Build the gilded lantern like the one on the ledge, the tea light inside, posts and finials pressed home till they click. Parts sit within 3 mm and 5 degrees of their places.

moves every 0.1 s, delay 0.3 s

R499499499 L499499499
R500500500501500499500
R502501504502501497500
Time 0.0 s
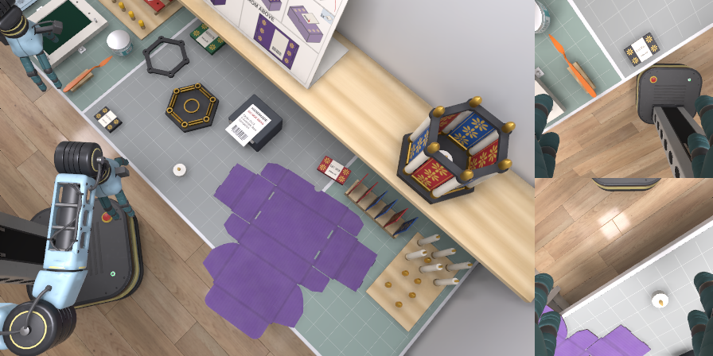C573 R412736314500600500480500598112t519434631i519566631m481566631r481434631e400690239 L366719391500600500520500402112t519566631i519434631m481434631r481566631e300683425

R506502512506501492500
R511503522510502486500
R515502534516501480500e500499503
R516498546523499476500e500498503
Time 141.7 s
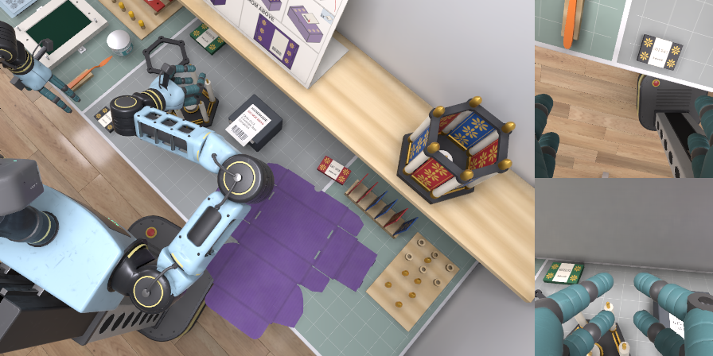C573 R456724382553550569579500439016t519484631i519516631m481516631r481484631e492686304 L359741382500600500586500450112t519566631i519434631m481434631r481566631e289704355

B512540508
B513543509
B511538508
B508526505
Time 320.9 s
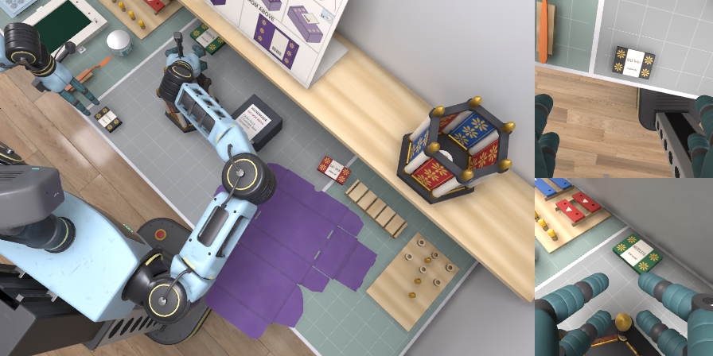C573 R448742411497564577600500505023t519480631i519520631m481519631r481481631e493694307 L372741380500600500584500446112t519566631i519434631m481434631r481566631e301703357

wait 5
Rt500504500i500495500m500496500r500505500
hold
Rt500504500i500495500
R500500498t500504500i500495500m500496500r500505500
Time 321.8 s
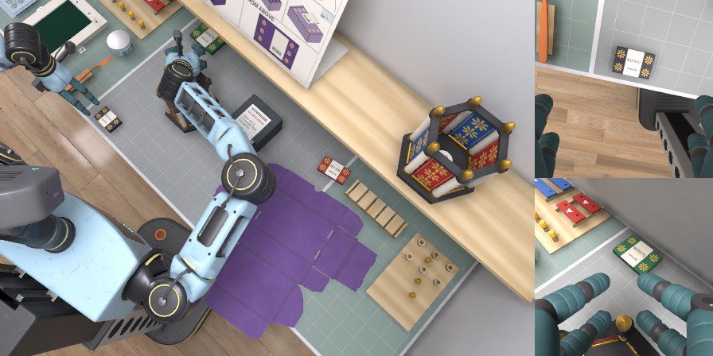C573 R448741411497564577600500505021t519481631i519519631m481519631r481481631e493693307 L372741380500600500584500446112t519566631i519434631m481434631r481566631e301703357

Rt500504500i500495500m500496500r500505500
Rt500504500i500495500r500505500
Rt500504500i500495500m500496500r500505500
Rt500504500i500495500m500496500r500505500
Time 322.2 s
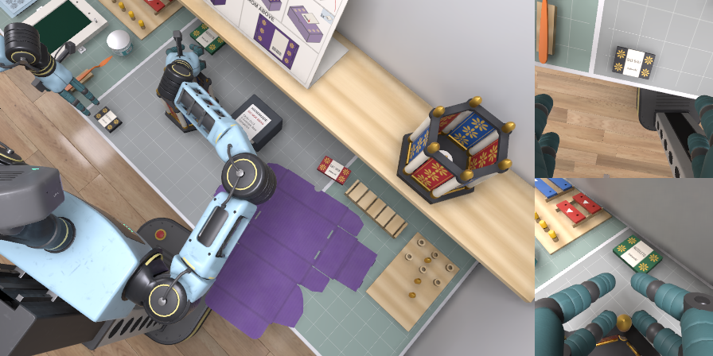C573 R448741411497564577600500505009t519487631i519512631m481514631r481487631e493694307 L372741380500600500584500446112t519566631i519434631m481434631r481566631e301703357

Rt500504500i500495500m500496500r500505500
Rt500504500m500496500r500504500
Rt500504500m500496500r500503500
Rm500496500r500501500
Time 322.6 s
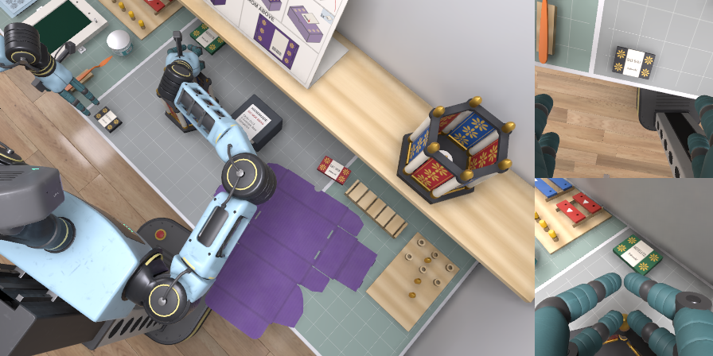C573 R448742411497564577600500505000t519492631i519507631m481509631r481493631e493694307 L372741380500600500584500446112t519566631i519434631m481434631r481566631e301703357

Rt500502499i500494498m500497499r500504498
R501501499t500502498i500493497m500497498r500505497
R500503499t500504498i500492497m500496498r500507497
R500506499r500506498
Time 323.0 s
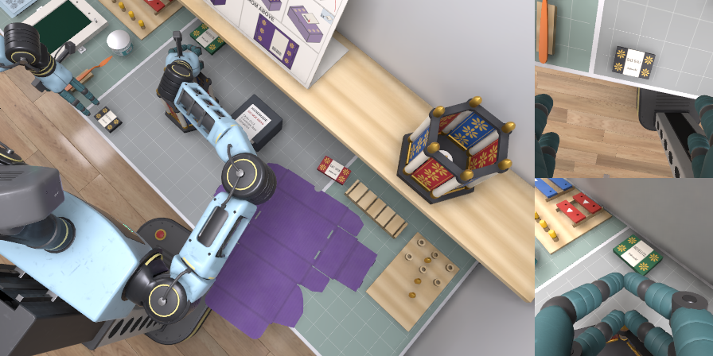C573 R447741411497564577600500505000t519494631i519507632m481507631r481494631e493694307 L372741380500600500584500446112t519566631i519434631m481434631r481566631e301703357

R500509499i500493497r500505498
R501513499m500497498r500504498
R501515500m500498498r500503498e497504503
Rt500504499m500498499
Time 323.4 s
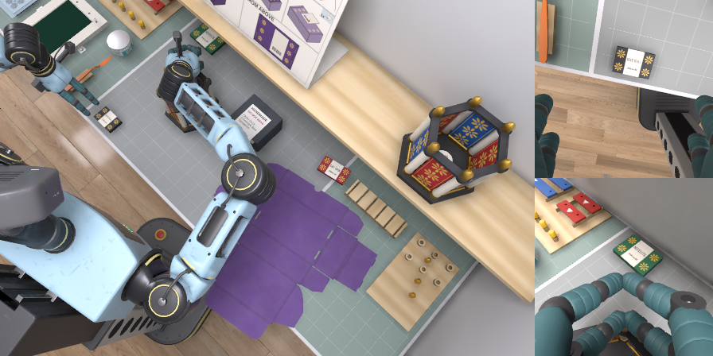C573 R447742411497564577600500505000t519493631i519505632m481506630r481496631e493694307 L371740380500600500584500446112t519566631i519434631m481434631r481566631e301703357

Rm500498499r500503499
Rt500503498i500494497
Rt500503498m500499499r500502499
Rm500499500
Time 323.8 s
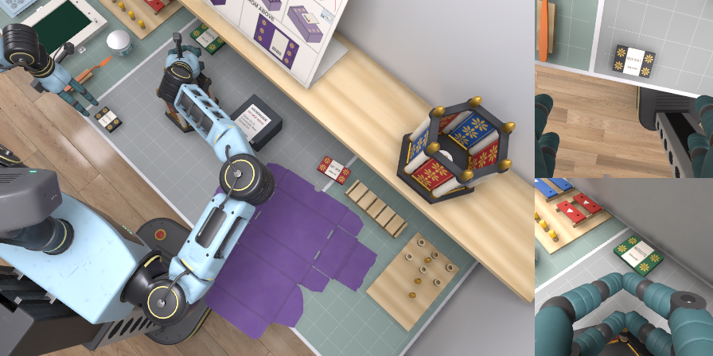C573 R447743411497563577600499505000t519493631i519505632m481507629r481495630e492694307 L371740379500600500584500446112t519566631i519434631m481434631r481566631e301703357

hold
R502508499t500501499i500497498m500501501r500499501
R501503498t500496500i500504500m500506502r500493502
Rt500493500i500509500m500510502r500489502
R501505499t500493500i500509500r500489502
R501505499m500506501r500492501
R500504498m500502501r500497501
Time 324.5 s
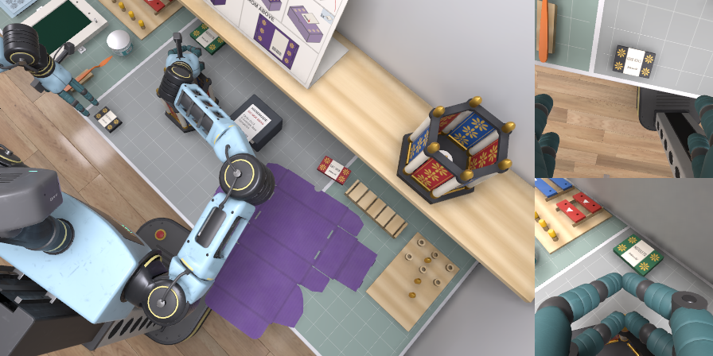C573 R447743411497564577600500505000t519491631i519507631m481510630r481492630e492694307 L371741380500600500584500446112t519566631i519434631m481434631r481566631e301703356

R500503497i500501500m500499500r500500501
R500503498t500501500r500502500
hold
R500499499r500502499
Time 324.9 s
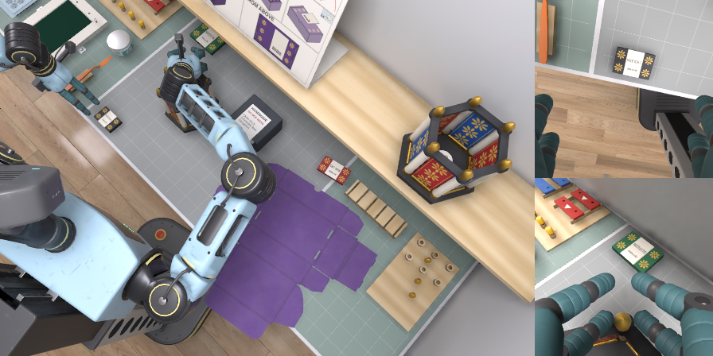C573 R448745411497564576600500505013t519485631i519514631m481517631r481483631e493694307 L372741380500600500584500446112t519566631i519434631m481434631r481566631e301703357

R500495499m500499500
R500492498i500499500
R500489498m500499500r500502500
R500487498m500498500
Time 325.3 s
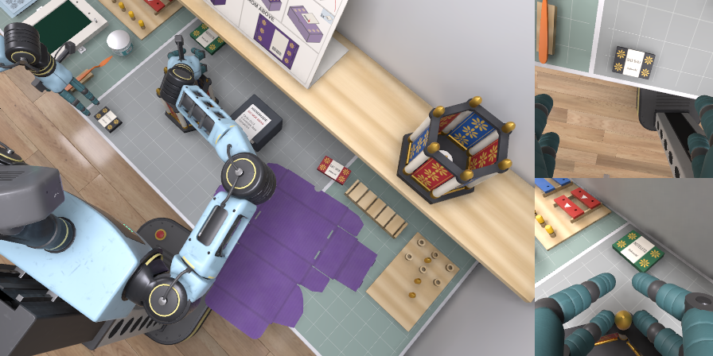C573 R448745411497564577600500505012t519486631i519515631m481516631r481484631e492695307 L372740380500600500584500446112t519566631i519434631m481434631r481566631e301703357

R500489499
Rm500499500
hold
hold
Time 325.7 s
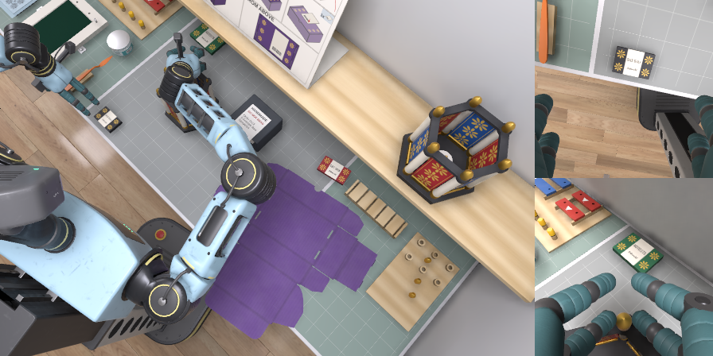C573 R447743411497564577600499505011t519486631i519514631m481515631r481486631e493693307 L372740380500600500584500446112t519566631i519434631m481434631r481566631e301703357

hold
R503491492t500493500i500507500m500507500r500493500
R508483484500501500500
R520483470500504500500
R532489457500507500500
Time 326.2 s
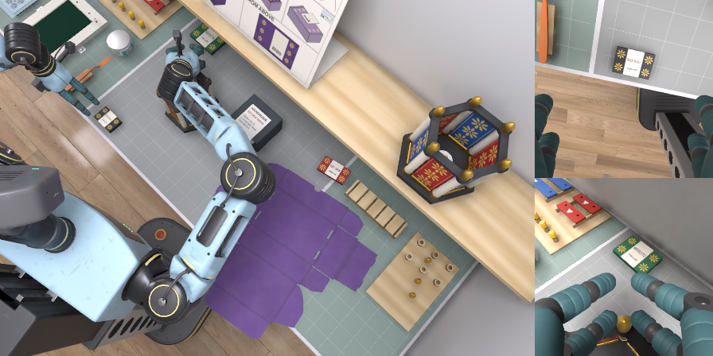C573 R447741411497564577600500505011t519486631i519514631m481514631r481486631e493692306 L372741380500600500584500446112t519566631i519434631m481434631r481566631e301703357

R541498449500509500500
R547505446500509500500e538495456
R550510446500509500500
R551512447499509500500
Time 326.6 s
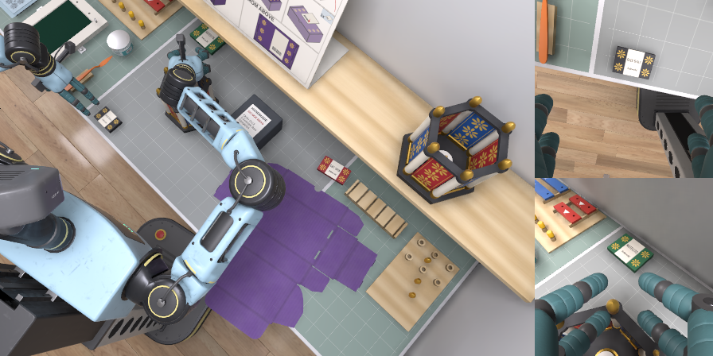C573 R454736401500564577600499500025t519479631i519520631m481520631r481480631e502689297 L372741380500600500584500446112t519566631i519434631m481434631r481566631e301703357

R551514448499509500500
R551514448499508500500
R552515448499508500500e525511441
R552515447499508500500e520512439
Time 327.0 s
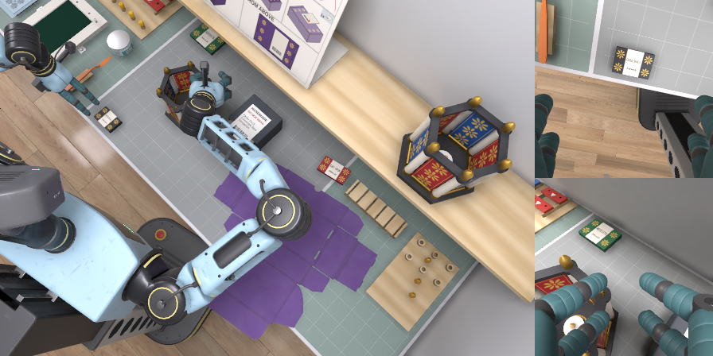C573 R468739387507564577600500491025t519479631i519521631m481520631r481479631e511689285 L372740380500600500584500446112t519566631i519434631m481434631r481566631e301703357

R552515447499509500500e516515436
R552514448500509500500e511517433
R552514448500509500500
R552513448500509500500
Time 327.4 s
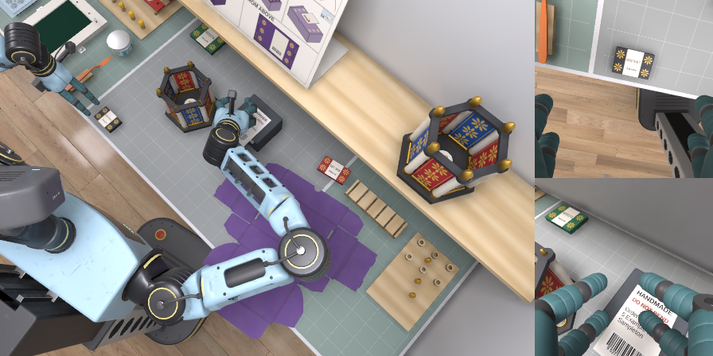C573 R485743370514564576598500483025t519479631i519521631m481521631r481479631e520692267 L372740380500600500584500446112t519566631i519434631m481434631r481566631e301703357

R551514448499509500500
R551513447499509500500
R551513447499509500500
R550512446500509500500
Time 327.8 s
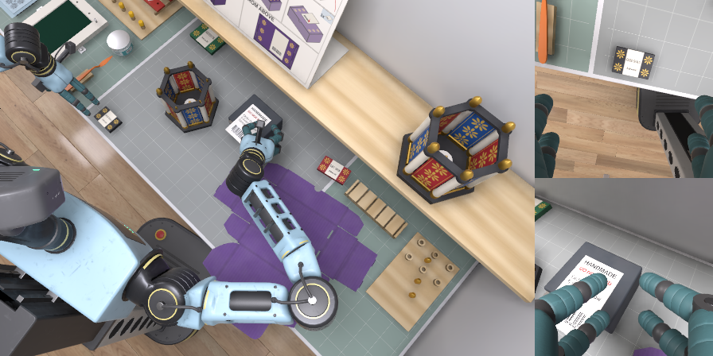C573 R502748353521563574596500473025t519479631i519521631m481521631r481479631e523699244 L372740380500600500584500446112t519566631i519434631m481434631r481566631e301703357

R550512446500509500500
R549511446500509500500e466524447
R549511446499509500500e464524452
R548510445499509500500
